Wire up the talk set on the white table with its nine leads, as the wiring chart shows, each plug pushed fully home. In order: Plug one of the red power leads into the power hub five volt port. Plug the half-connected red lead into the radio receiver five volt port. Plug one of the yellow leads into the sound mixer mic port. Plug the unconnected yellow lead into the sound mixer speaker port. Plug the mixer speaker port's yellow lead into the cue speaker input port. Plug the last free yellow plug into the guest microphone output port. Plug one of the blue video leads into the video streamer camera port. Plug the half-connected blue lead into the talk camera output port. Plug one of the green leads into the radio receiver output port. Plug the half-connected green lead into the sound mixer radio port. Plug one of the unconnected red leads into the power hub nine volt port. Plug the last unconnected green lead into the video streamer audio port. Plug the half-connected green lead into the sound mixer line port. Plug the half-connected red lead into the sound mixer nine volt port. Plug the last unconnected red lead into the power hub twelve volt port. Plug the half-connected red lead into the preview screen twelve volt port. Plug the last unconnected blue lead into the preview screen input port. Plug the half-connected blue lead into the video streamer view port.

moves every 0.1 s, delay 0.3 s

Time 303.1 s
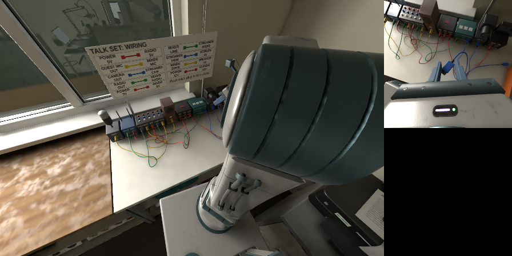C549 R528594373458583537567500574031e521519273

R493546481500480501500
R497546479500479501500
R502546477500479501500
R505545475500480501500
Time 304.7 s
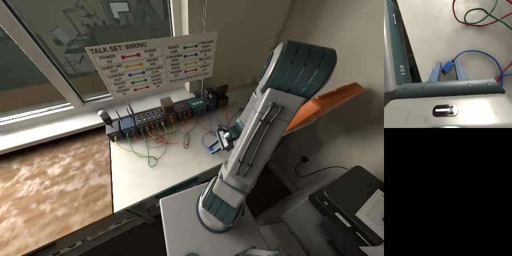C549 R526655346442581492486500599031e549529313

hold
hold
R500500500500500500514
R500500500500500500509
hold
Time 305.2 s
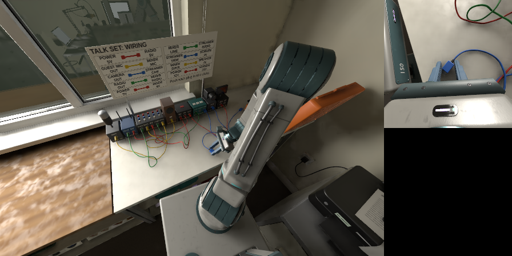C549 R527656346442581491485500599031e549530314

hold
hold
hold
R500493500
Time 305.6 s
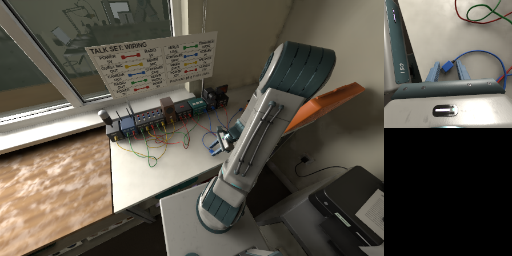C549 R527656346442581491485500599041e549530314

R500482500
R502469504500502500500
R507461510500507500500
R514466520500515500500
R522482530500524499500
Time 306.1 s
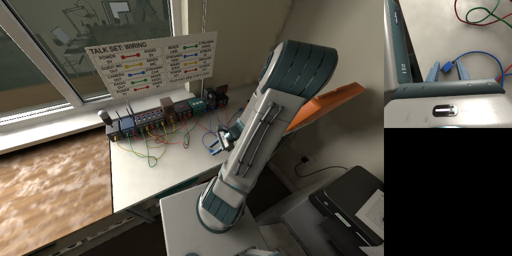C549 R527653346442581491486500599040e547528311

R527496539500529499500
R530501541499531499500
R530501541499532499500
R530501541500532498500
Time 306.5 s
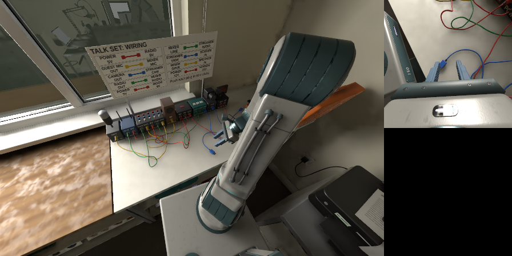C549 R532640353442582503505500600040e542524302

R529501540500532498500
R529501540500532498500
R530501540499532498500
R530501541499531498500
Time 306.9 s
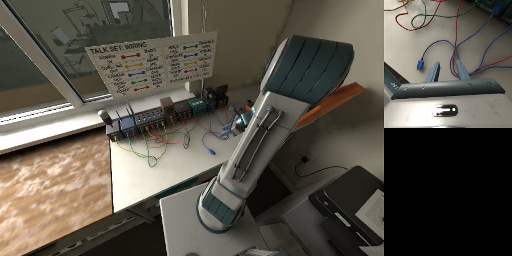C549 R544640370450583526547501588040e545525305

R529500541499531499500
R529500541500532499500
R530501541500532498500
R529501541499532498500
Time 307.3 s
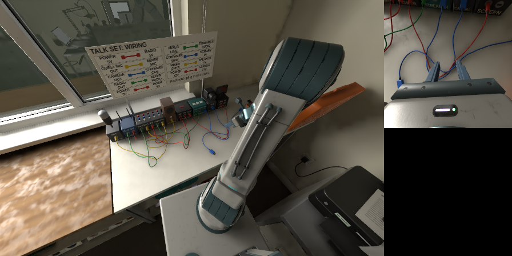C549 R556641387467584543581501559040e546527309

R529500541499532499500
R530500541499532499500
R530500541499532499500
R530501541499532499500
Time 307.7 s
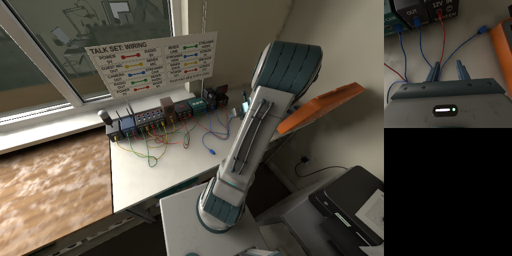C549 R568641403490585552598501518040e545530317

R529500541499531499500
R529500540499531499500
R525499536500527499500
R519499528500521499500
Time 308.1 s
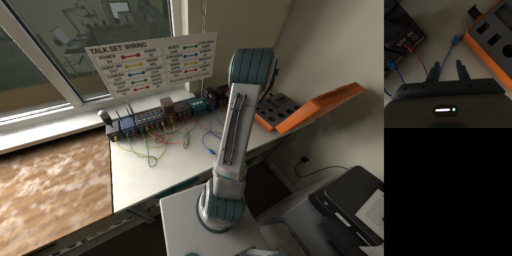C549 R581641420513586549596501473040e534538332

R512499517500513499500
R505500508500506499500
hold
hold
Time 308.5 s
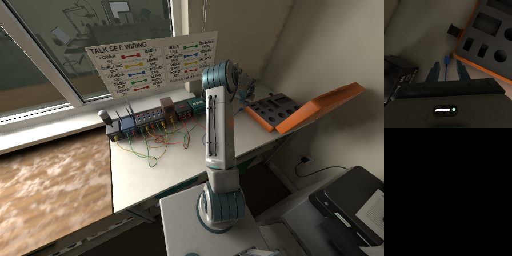C549 R591641434530587540580500440040e522553349

hold
hold
R498509501500503500486
R496518502500505500500
R496529502500504500500
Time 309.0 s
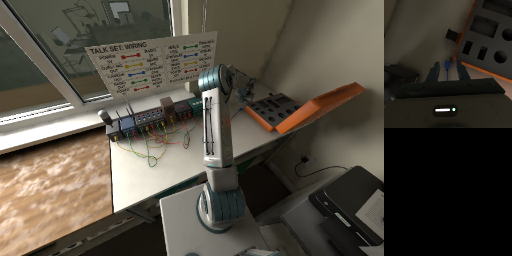C549 R592641436532587538576500436040e520556352

R499532500
R501529499
R500520500
R500510500
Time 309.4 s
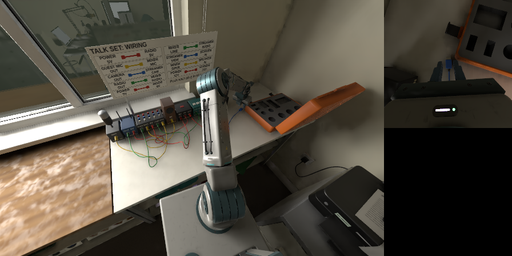C549 R591649436534587536573500432026e518560354

hold
hold
hold
R500500500500501500474
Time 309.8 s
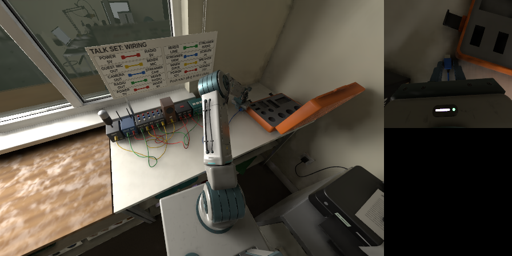C549 R591657436534587536573500432026e520563357

hold
R499500500500500500500
hold
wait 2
R501493500
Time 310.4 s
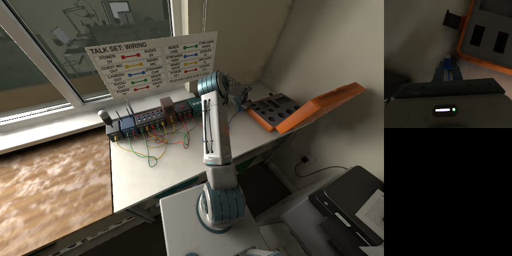C549 R591657436534587536573500431018e519564357

R501481500
R499465499500498500500
R496454499500493500500
R490460499500485500500e507471479
R482480500500476501500e517473479
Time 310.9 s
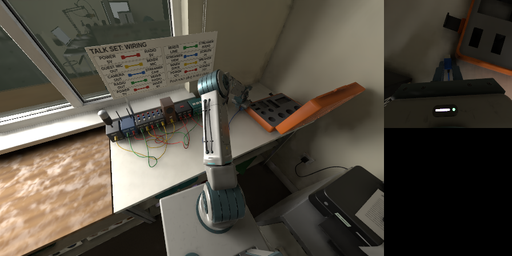C549 R591654436534587536573500431018e519562356

R476498500500470501500
R475502500500468500500
R475502500500468500500
R474503500500467500500
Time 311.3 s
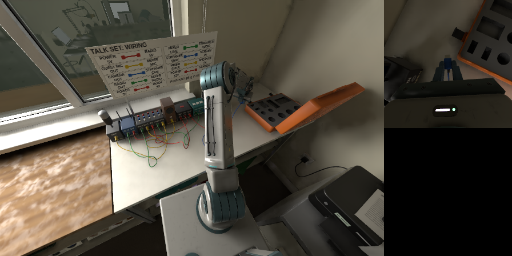C549 R587639436526587542585500447018e522552348

R474503501500467501500
R474503500499467501500
R476505501499470500500
R479508501500474500500
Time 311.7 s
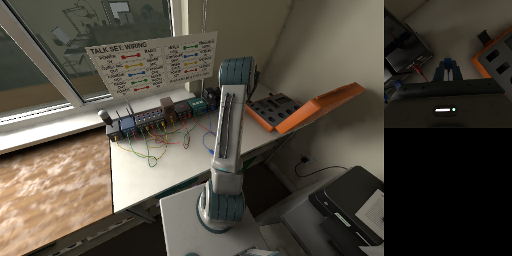C549 R577640436505586550599500490018e535545341

R484513502500481501500
R491518503500489501500e507512510
R495517503
hold
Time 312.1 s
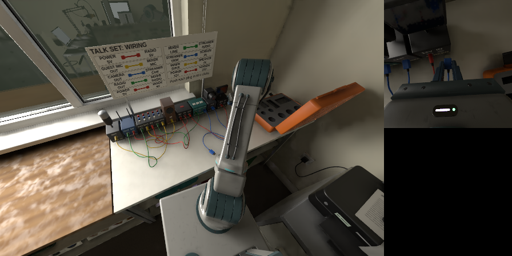C549 R567642436485587547595499532018e543546341

R500502500
hold
hold
hold
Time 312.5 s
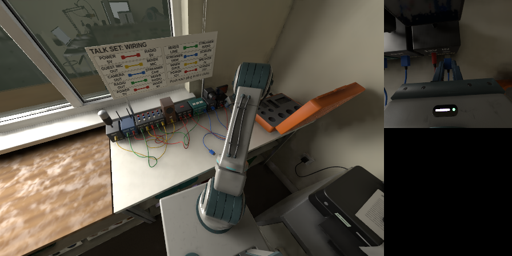C549 R564648437479587546591500541018e545550343

R500499500
R498499502
R497499504500499500500
R496499505
R497499505
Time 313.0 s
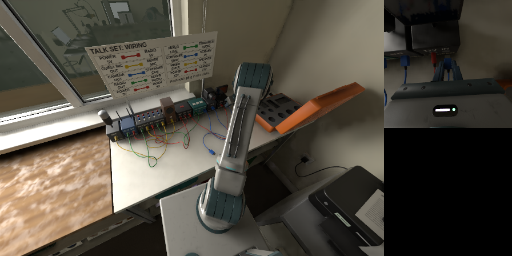C549 R564648437479587546591500541018e545550344

R497499505
R498500506
R498500506
R497500507
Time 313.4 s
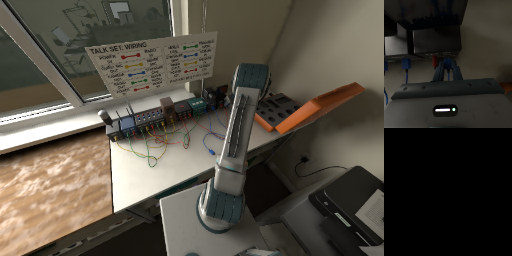C549 R563648439479587545591500542018e545550344

R497500509
R496500510
R497500510
R498500506
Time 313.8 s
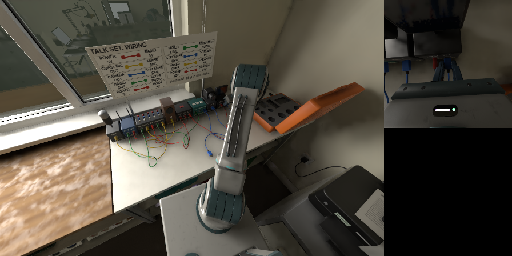C549 R562648441479587544591501542018e544552346

R500501501500500500500
R500500501501500500500
hold
hold
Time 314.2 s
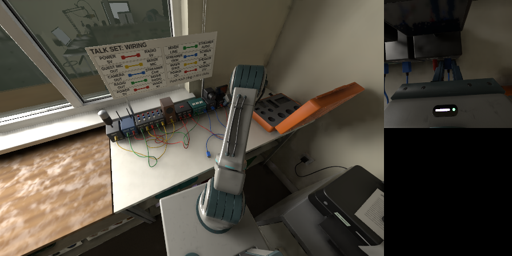C549 R562648442479587544591501542018e544552347

hold
hold
R500500500500500500500
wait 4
R500500500500500500515
R500500500500500500506
hold
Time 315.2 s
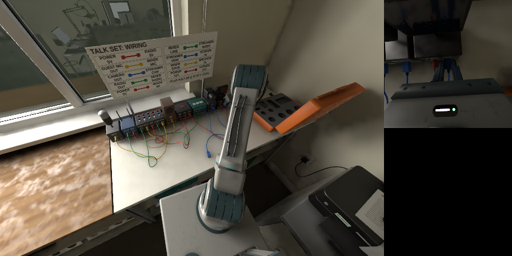C549 R562648441479587544591500542018e544552346

hold
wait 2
R501494497501501500500
R504483492
R503472481501507500500
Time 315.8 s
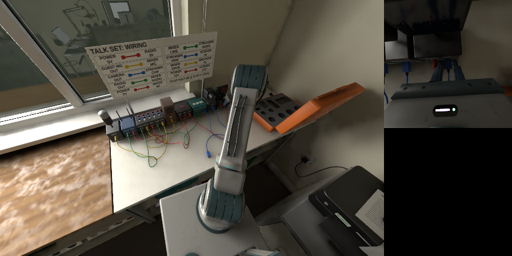C549 R562648441479587544591500542024e544552346

R500466468500516500500
R494465459500525500500
R491466455500530500500
R490470455500532500500
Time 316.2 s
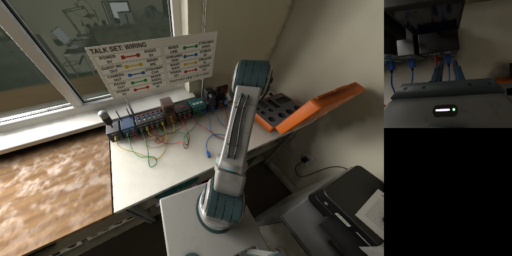C549 R563640436482587547593500536024e543547341

R490471457500531500500
R490473460500530500500
R491475463500528500500e474483459
R491476465500526500500e484486460
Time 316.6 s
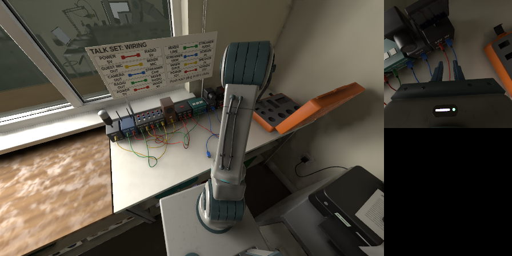C549 R560627418502586550600501495024e529531323

R492477465500525500500e491488461
R491477466499525500500e496490462
R491477465499526500500
R491476463499529500500
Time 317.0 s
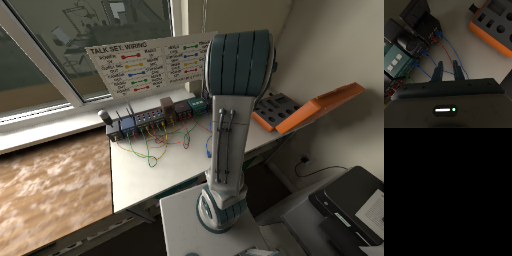C549 R556617403520586546591501458024e518523306

R490477460500531499500
R490483461500532499500
R489491463500533499500
R486502466499534499500
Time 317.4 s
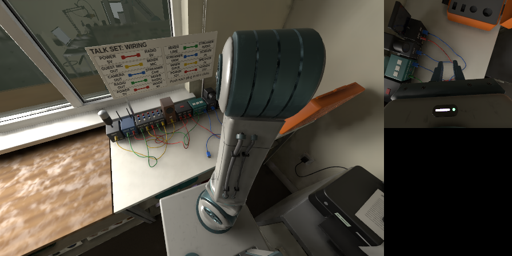C549 R552608388535587535569502427024e521520290

R483511469499534499500
R482521472499534500500
R481527474500533500500
R481531474500533500500
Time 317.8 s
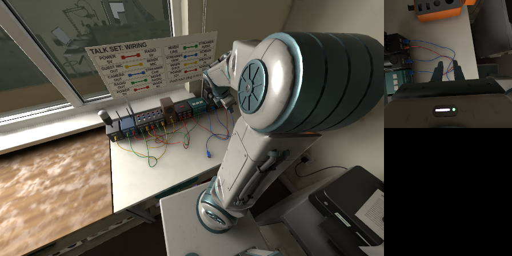C549 R547606373547587516529501404024e528519283

R480531475500533500500
R481532475500533500500
R481532475500533500500
R481532475500533501500e466512521
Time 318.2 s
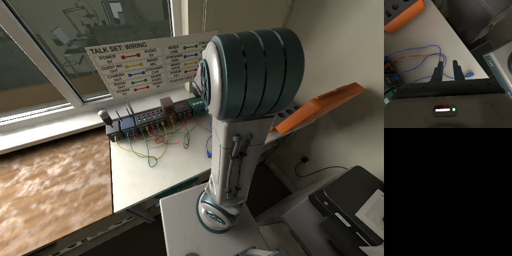C549 R539617362549587492482502402024e516520290

R480531476500533501500
R480531476500532501500
R482530476500531501500
R486524481500525501500
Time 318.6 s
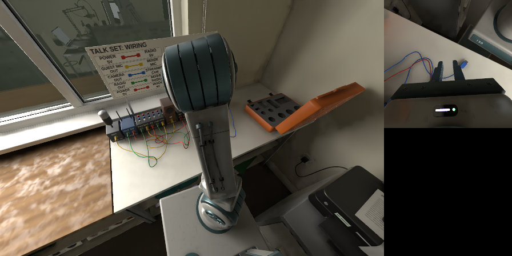C549 R531630352540587471440501420024e502524299

R489517486500518500500
R494509493500510500500
hold
hold
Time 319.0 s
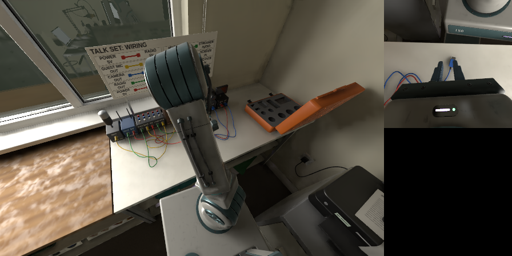C549 R524642343525587458414501450024e494529306

R500500500
R500502499500500500509
R500510499
R500519499499499500500
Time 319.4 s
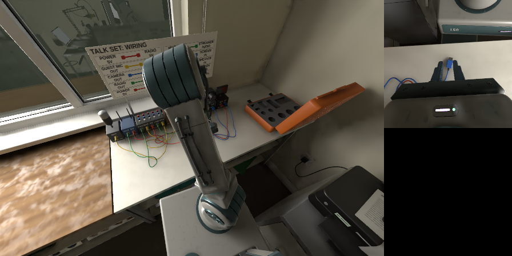C549 R523643342523587456411501455024e492530308

R499526499
R499527499
R500523499
R500517500
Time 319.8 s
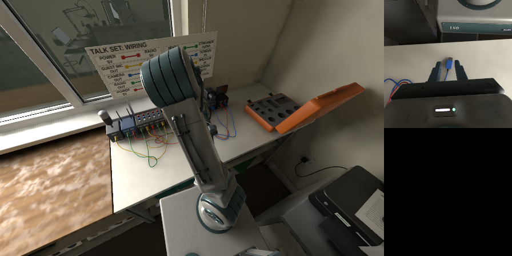C549 R523648342523586455411500454033e490532311

R500509500500499501500
hold
hold
R500500500500500500467
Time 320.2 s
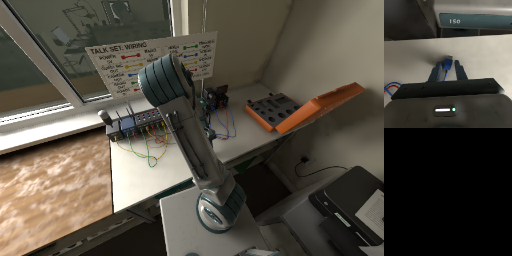C549 R522657341523586455411500454033e486538318

hold
hold
hold
hold
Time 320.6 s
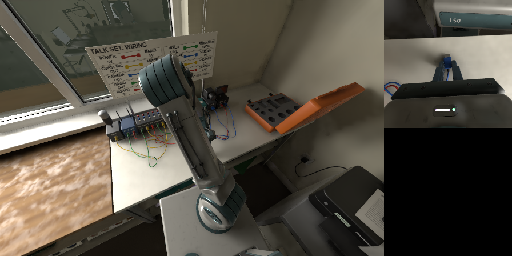C549 R522658342523587455411500454018e486538318

hold
R500498500
R500487500
R500473500
R500457500
R500446500
R500439500
